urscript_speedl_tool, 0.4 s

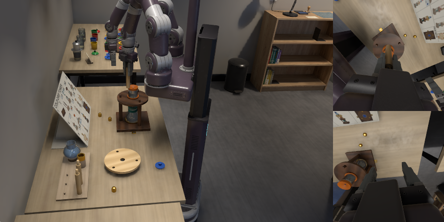R -289 791 1856, 1 100 0, -23 0 97, 74. L -169 746 1602, -1 100 -1, -81 0 59, 21. Base. Camera 1103, 3 52 85, 100 -6 0

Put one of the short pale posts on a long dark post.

speedl(in_tool([0.000, 0.001, 0.000, 0.00, 0.00, 0.00]), a=5) # right
rq_move(55) # right
speedl(in_tool([-0.225, 0.056, 0.012, 0.00, 0.01, 0.00]), a=5) # left
rq_move(223) # left
set_base([0.000, 0.000, 0.000])
